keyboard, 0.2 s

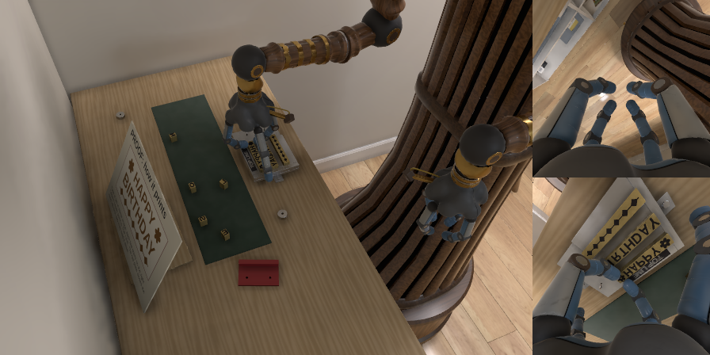R -38 995 919, 0 100 0, -93 0 -36, 15, tips 0 -16 162, 134 0 165, 0 18 163, -134 0 165. L 421 970 635, 0 100 0, -42 0 91, 34, tips 0 27 179, 27 0 179, 0 -27 178, -27 0 179. Base. Camera 1844, 0 78 63, 100 0 0

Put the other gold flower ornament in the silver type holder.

R> z3 thumb 0 -1 0 index 2 0 -1 ring -1 0 -1
